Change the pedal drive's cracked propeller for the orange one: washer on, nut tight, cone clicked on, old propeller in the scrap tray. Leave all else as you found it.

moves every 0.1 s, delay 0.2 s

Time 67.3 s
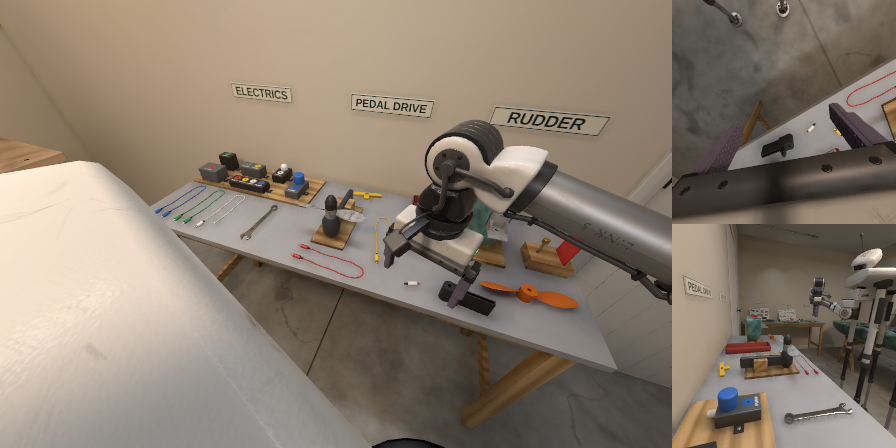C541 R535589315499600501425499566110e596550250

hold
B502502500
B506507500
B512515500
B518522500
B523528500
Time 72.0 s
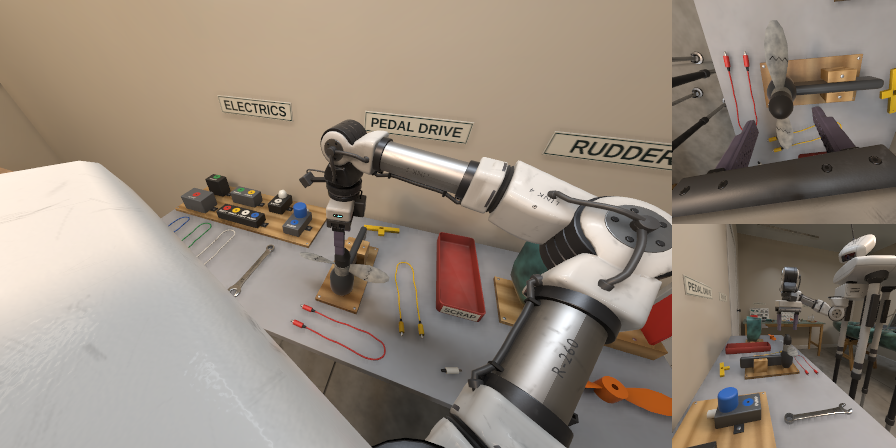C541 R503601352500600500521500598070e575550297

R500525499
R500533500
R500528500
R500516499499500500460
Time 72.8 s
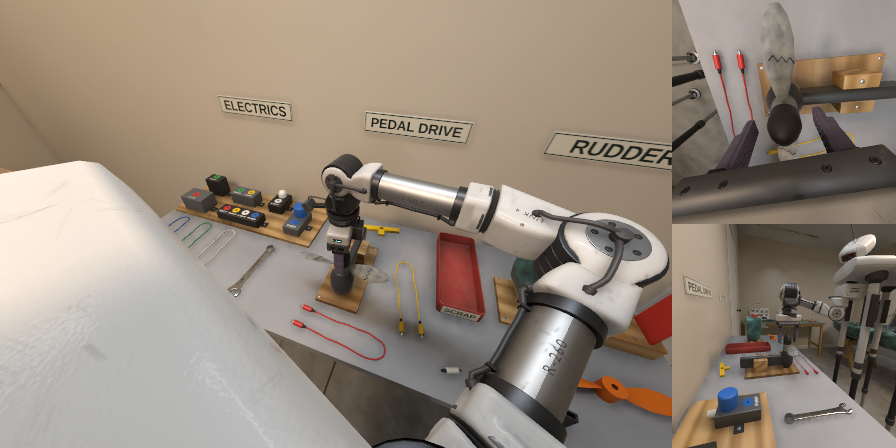C541 R502616351500600500521500598070e576556299

R500500500500500500460
R500500500500500500461
hold
hold
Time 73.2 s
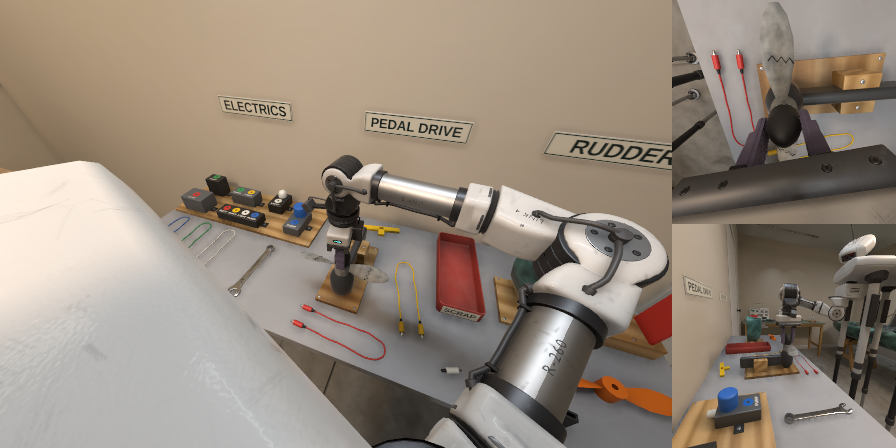C541 R502616351500600500521500598038e576557299

hold
R500498500500505500500
R500495500500511500500
R500492500500515500500
R500488500500518500500
R500480500500518500500
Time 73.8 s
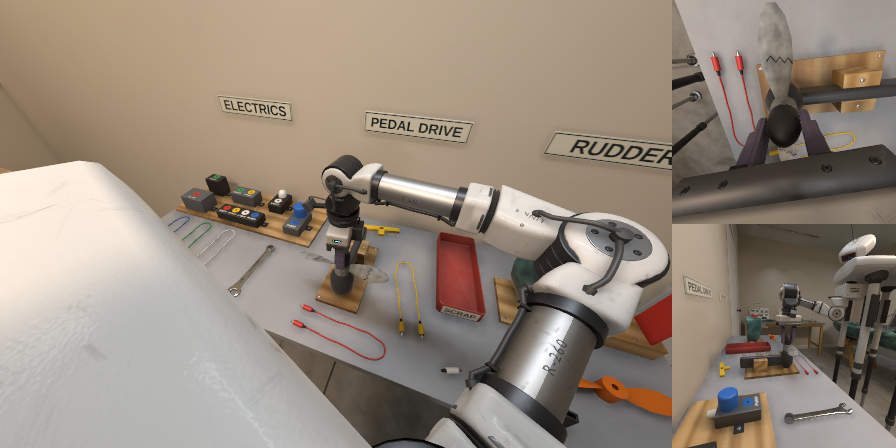C541 R502616351500600500524500597038e576556299

R499478499500515500500
R492480500500513500500
R483480499500513500500e490496509
R470487498500513500500e484504519
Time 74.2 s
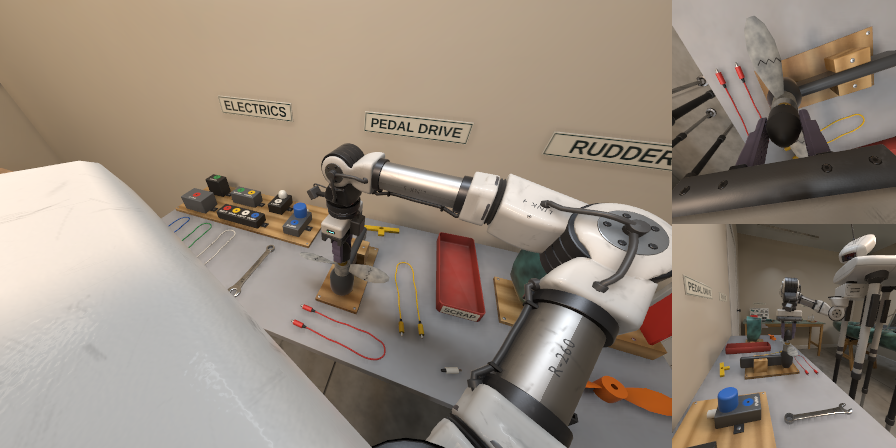C541 R502610351500600500547500589038e576551298

R459497497500513500500e476501524
R454506497500512499500
R453513496500512500500
R454520496501513501500
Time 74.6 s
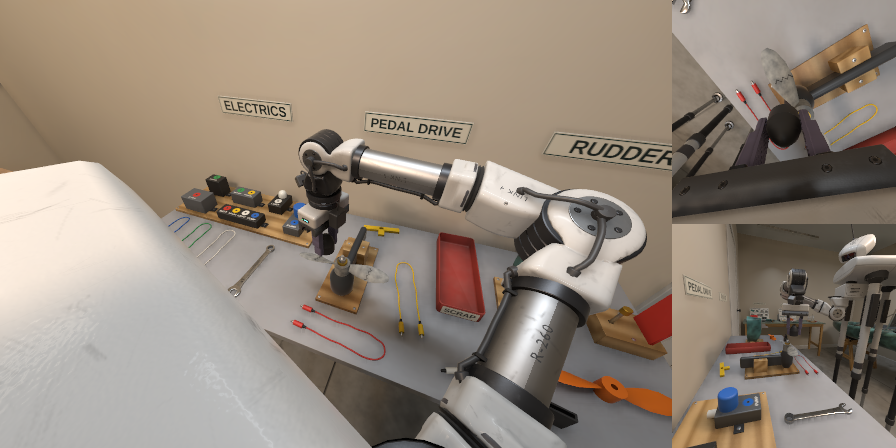C541 R490604350500600500563500577038e568551304

R457525497501513500500
R461530497500513500500
R464534497500513501500
R469539498501513501500
